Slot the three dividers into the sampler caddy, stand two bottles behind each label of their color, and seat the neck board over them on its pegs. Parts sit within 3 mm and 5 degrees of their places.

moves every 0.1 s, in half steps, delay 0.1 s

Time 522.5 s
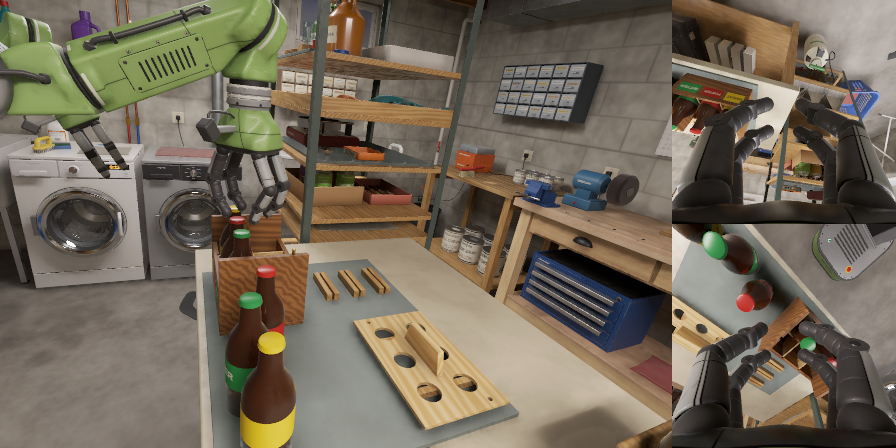C521 R471544377500600501409500541034t518475646i518525647m482525647r482476646e403506347 L384548439541590516446510583023t519520646i518480647m482480646r482520646e300539410

R533512399498500499500
R534514401
R534516401
R534516401
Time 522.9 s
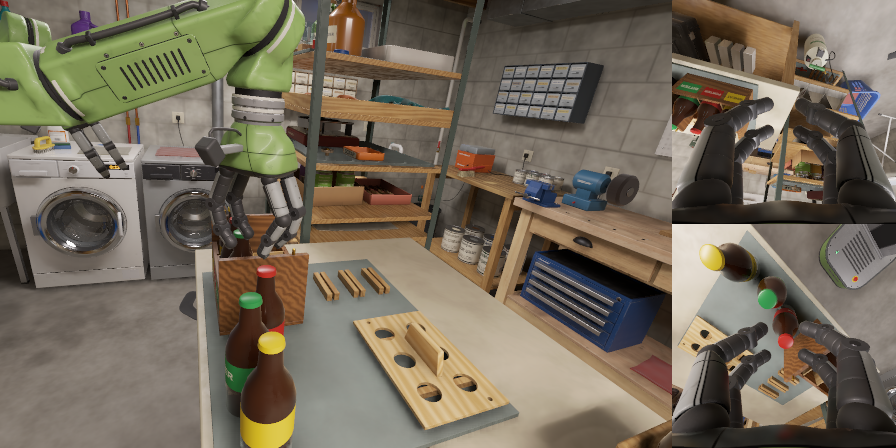C521 R478547355500600501409500541034t518475646i518525647m482525647r482476646e406507338 L384548438541590516446510583023t519520646i518480647m482480646r482520646e300539410

R533518403
R532518405
R526518418
R520514435e516496474
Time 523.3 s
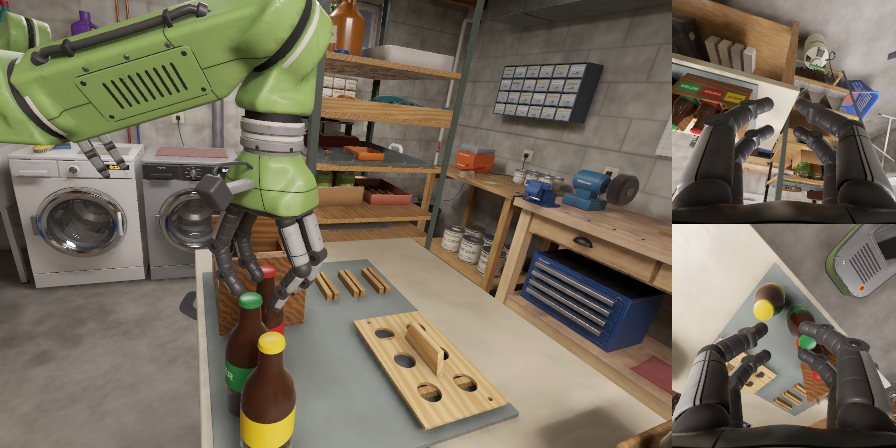C521 R486551335500600501409500541034t518475646i518525647m482525647r482476646e411508330 L384548438541590516446510583023t519520646i518480647m482480646r482520646e300539410

R512514461498500499500
R503514483
R499508495
hold
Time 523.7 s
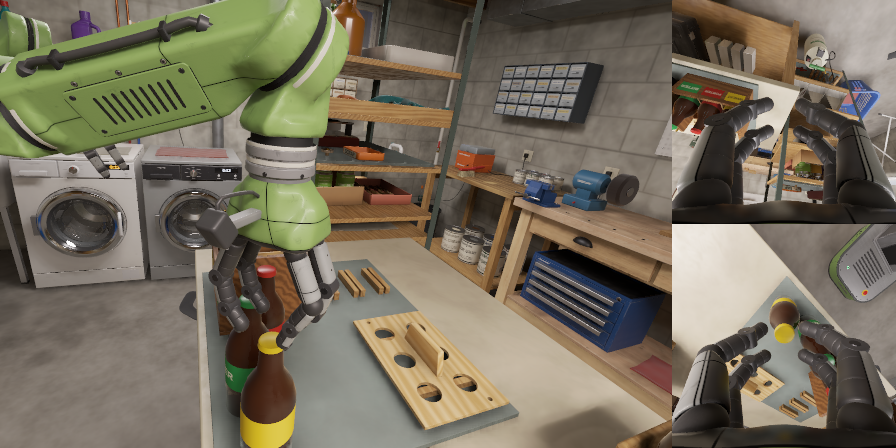C521 R489555327500600500409500540034t518475646i518525647m482525647r482476646e413508326 L384548438541590516446510583023t519520646i518480647m482480646r482520646e300539410

hold
hold
hold
hold
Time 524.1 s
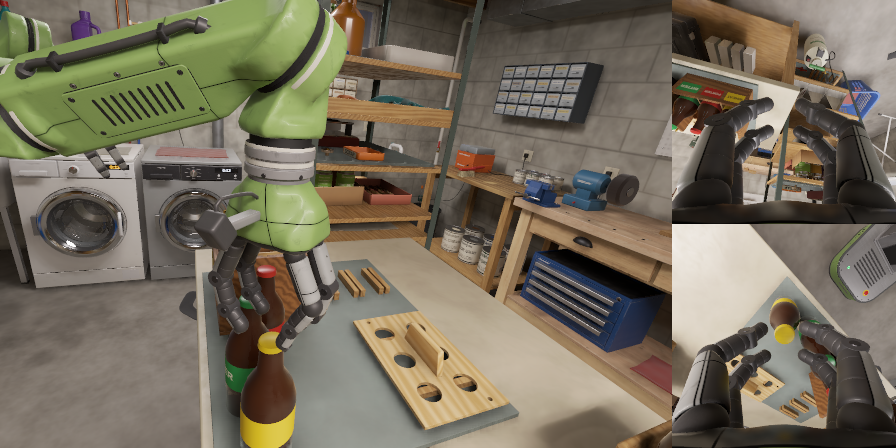C521 R489555327500600500409500541034t518475646i518525647m482525647r482476646e413508326 L384548438541590516445510583023t519520646i518480647m482480646r482520646e300539410

R498500503
hold
R496498502
hold
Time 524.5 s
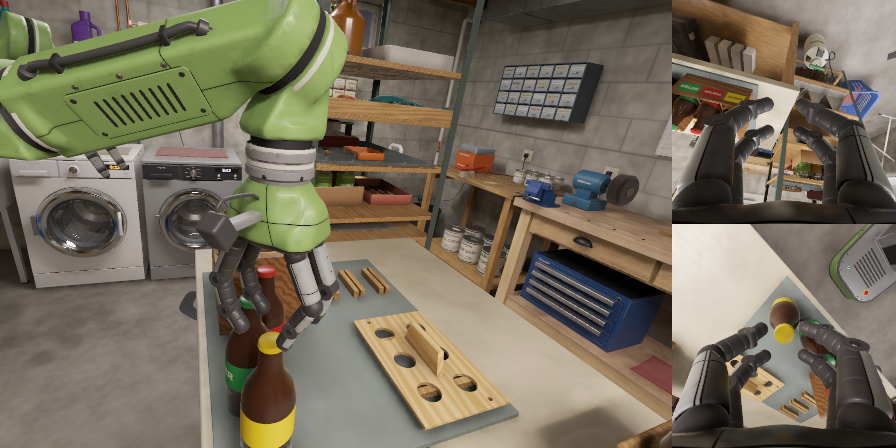C521 R489555327500600500409500541034t518475646i518525647m482525647r482476646e413508326 L384548438541590516445510583023t519520646i518480647m482480646r482520646e300539410

hold
hold
R497506501t500505500i500495500m500495500r500504500
R497516501
